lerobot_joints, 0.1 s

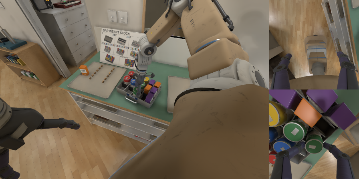R joints -53 133 8 107 -26 9 3, 358 -429 86, 9 9 -99, -71 70 0, 48, tips 0 -32 146, 0 32 146. L joints 123 -3 -87 102 -84 32 -73, 283 24 310, 0 0 -100, 0 -100 0, 126, tips 0 75 146, 0 -74 147. Torso joints 502. Base. Head -50 48. Camera 72 -63 609, 43 -51 -75, -77 -64 0
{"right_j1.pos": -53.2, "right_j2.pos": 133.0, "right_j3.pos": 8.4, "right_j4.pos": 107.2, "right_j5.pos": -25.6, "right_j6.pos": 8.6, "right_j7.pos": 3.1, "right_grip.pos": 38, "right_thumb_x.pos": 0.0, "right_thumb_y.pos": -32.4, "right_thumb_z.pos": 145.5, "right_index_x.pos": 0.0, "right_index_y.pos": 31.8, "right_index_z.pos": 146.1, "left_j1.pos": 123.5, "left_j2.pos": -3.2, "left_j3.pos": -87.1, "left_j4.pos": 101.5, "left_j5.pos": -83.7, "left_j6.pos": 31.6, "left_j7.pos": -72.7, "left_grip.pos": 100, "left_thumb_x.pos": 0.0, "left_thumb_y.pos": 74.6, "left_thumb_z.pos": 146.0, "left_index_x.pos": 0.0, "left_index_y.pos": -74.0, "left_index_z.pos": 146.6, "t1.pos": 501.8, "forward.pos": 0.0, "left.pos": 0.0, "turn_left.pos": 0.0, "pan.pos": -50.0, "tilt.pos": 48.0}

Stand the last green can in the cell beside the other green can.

{"right_j1.pos": -53.2, "right_j2.pos": 133.0, "right_j3.pos": 8.4, "right_j4.pos": 107.2, "right_j5.pos": -25.5, "right_j6.pos": 8.6, "right_j7.pos": 3.1, "right_grip.pos": 41, "right_thumb_x.pos": 0.0, "right_thumb_y.pos": -35.4, "right_thumb_z.pos": 145.5, "right_index_x.pos": 0.0, "right_index_y.pos": 34.8, "right_index_z.pos": 146.1, "left_j1.pos": 123.5, "left_j2.pos": -3.2, "left_j3.pos": -87.1, "left_j4.pos": 101.5, "left_j5.pos": -83.7, "left_j6.pos": 31.6, "left_j7.pos": -72.7, "left_grip.pos": 100, "left_thumb_x.pos": 0.0, "left_thumb_y.pos": 74.6, "left_thumb_z.pos": 146.0, "left_index_x.pos": 0.0, "left_index_y.pos": -74.0, "left_index_z.pos": 146.6, "t1.pos": 501.8, "forward.pos": -0.1, "left.pos": 0.0, "turn_left.pos": 0.0, "pan.pos": -50.0, "tilt.pos": 48.0}
